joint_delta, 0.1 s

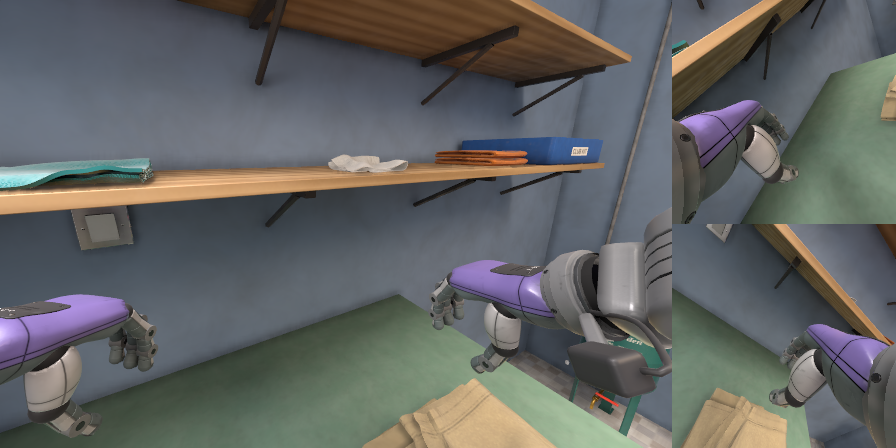R joints 81 61 -18 144 62 -95 43, 438 -200 320, 32 0 -95, 91 26 31, 44, tips 15 17 124, 21 76 125, 4 76 126, -13 77 122. L joints 95 61 -35 144 64 -95 52, 431 174 311, 26 0 -97, -93 26 -25, 44, tips 15 -17 124, 21 -76 125, 4 -76 125, -13 -77 121. Torso joints 408. Base. Head -8 15. Camera 187 -13 537, 96 -14 -26, -14 -99 0

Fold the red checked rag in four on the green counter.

R502498498500499498501500t500500500m500500500r500500500 L499501501500500501500500t500499500i500500500m500501500r500500500 B483531523
